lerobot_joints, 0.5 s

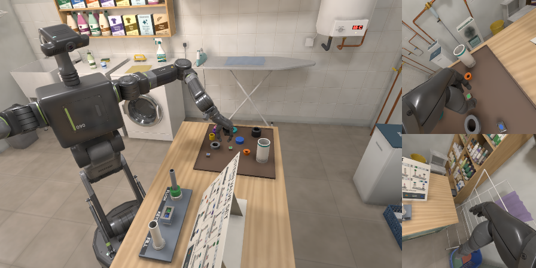R joints 113 42 -70 77 -103 97 -148, 543 -268 1319, 0 0 -100, 100 0 0, 96, tips 15 -12 123, 21 106 124, 4 106 125, -13 107 122, -28 104 102. L joints 80 97 -94 114 51 -61 78, 366 533 960, 2 -7 -100, -69 -72 3, 14, tips 15 -26 124, 16 -66 125, 6 -44 74, -10 -40 66, -21 -40 59. Torso joints 346. Base. Camera 1071 -82 1654, -68 46 -57, 59 80 -6
{"right_j1.pos": 112.5, "right_j2.pos": 42.2, "right_j3.pos": -69.8, "right_j4.pos": 77.5, "right_j5.pos": -103.1, "right_j6.pos": 97.1, "right_j7.pos": -147.6, "right_grip.pos": 100, "right_thumb_x.pos": 14.9, "right_thumb_y.pos": -12.0, "right_thumb_z.pos": 123.1, "right_index_x.pos": 21.1, "right_index_y.pos": 105.6, "right_index_z.pos": 124.2, "right_middle_x.pos": 3.9, "right_middle_y.pos": 106.3, "right_middle_z.pos": 125.3, "right_ring_x.pos": -12.6, "right_ring_y.pos": 106.7, "right_ring_z.pos": 121.6, "right_little_x.pos": -28.2, "right_little_y.pos": 104.4, "right_little_z.pos": 102.2, "left_j1.pos": 79.7, "left_j2.pos": 97.2, "left_j3.pos": -93.6, "left_j4.pos": 114.3, "left_j5.pos": 50.9, "left_j6.pos": -60.9, "left_j7.pos": 77.9, "left_grip.pos": 15, "left_thumb_x.pos": 15.5, "left_thumb_y.pos": -26.1, "left_thumb_z.pos": 124.0, "left_index_x.pos": 15.6, "left_index_y.pos": -66.2, "left_index_z.pos": 125.1, "left_middle_x.pos": 6.2, "left_middle_y.pos": -44.0, "left_middle_z.pos": 73.9, "left_ring_x.pos": -9.6, "left_ring_y.pos": -40.2, "left_ring_z.pos": 65.7, "left_little_x.pos": -21.3, "left_little_y.pos": -39.6, "left_little_z.pos": 59.2, "t1.pos": 346.4, "forward.pos": 0.0, "left.pos": 0.0, "turn_left.pos": 0.0}

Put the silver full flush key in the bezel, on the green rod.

{"right_j1.pos": 112.5, "right_j2.pos": 42.3, "right_j3.pos": -69.8, "right_j4.pos": 77.5, "right_j5.pos": -103.1, "right_j6.pos": 97.1, "right_j7.pos": -147.6, "right_grip.pos": 100, "right_thumb_x.pos": 14.9, "right_thumb_y.pos": -12.0, "right_thumb_z.pos": 123.1, "right_index_x.pos": 21.1, "right_index_y.pos": 105.6, "right_index_z.pos": 124.3, "right_middle_x.pos": 3.9, "right_middle_y.pos": 106.3, "right_middle_z.pos": 125.3, "right_ring_x.pos": -12.6, "right_ring_y.pos": 106.7, "right_ring_z.pos": 121.6, "right_little_x.pos": -28.2, "right_little_y.pos": 104.3, "right_little_z.pos": 102.2, "left_j1.pos": 76.0, "left_j2.pos": 95.5, "left_j3.pos": -97.3, "left_j4.pos": 107.2, "left_j5.pos": 44.3, "left_j6.pos": -59.6, "left_j7.pos": 85.5, "left_grip.pos": 16, "left_thumb_x.pos": 15.2, "left_thumb_y.pos": -25.4, "left_thumb_z.pos": 124.4, "left_index_x.pos": 15.3, "left_index_y.pos": -67.8, "left_index_z.pos": 125.3, "left_middle_x.pos": 6.1, "left_middle_y.pos": -44.3, "left_middle_z.pos": 74.4, "left_ring_x.pos": -9.4, "left_ring_y.pos": -40.2, "left_ring_z.pos": 66.0, "left_little_x.pos": -21.0, "left_little_y.pos": -39.7, "left_little_z.pos": 59.5, "t1.pos": 346.5, "forward.pos": 0.0, "left.pos": 0.0, "turn_left.pos": 0.0}
